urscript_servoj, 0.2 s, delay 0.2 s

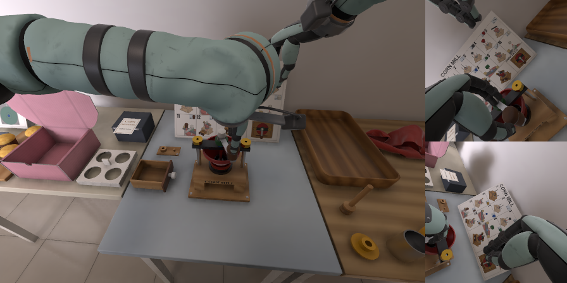R joints 149 68 -113 103 -85 63 -162, 520 -119 342, 0 0 -100, 91 42 0, 0, tips 11 35 104, 20 40 105, 5 42 105. L joints 121 39 -77 110 109 -105 127, 459 -41 242, 0 0 -100, -100 8 0, 40, tips 13 -13 104, 20 -66 106, 5 -65 106. Torso joints 194. Base. Camera 181 0 498, 73 1 -69, 1 -100 0
servoj([2.6033, 1.1859, -1.9776, 1.8024, -1.4816, 1.0990, -2.8286]) # right
rq_move(255) # right
set_thumb([0.011, 0.035, 0.104]) # right
set_index([0.020, 0.040, 0.105]) # right
set_middle([0.005, 0.042, 0.105]) # right
servoj([2.1044, 0.6782, -1.3421, 1.9138, 1.9067, -1.8375, 2.2190]) # left
rq_move(129) # left
set_thumb([0.013, -0.013, 0.104]) # left
set_index([0.020, -0.066, 0.106]) # left
set_middle([0.005, -0.065, 0.106]) # left
set_torso([0.194])
set_base([0.000, 0.000, 0.0000])

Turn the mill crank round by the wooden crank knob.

set_thumb([0.011, 0.038, 0.102]) # right
set_index([0.020, 0.040, 0.104]) # right
set_middle([0.005, 0.040, 0.104]) # right
servoj([2.0628, 0.6612, -1.3684, 1.9337, 1.8407, -1.8156, 2.2424]) # left
rq_move(128) # left
set_thumb([0.013, -0.013, 0.105]) # left
set_index([0.020, -0.065, 0.106]) # left
set_middle([0.005, -0.065, 0.105]) # left
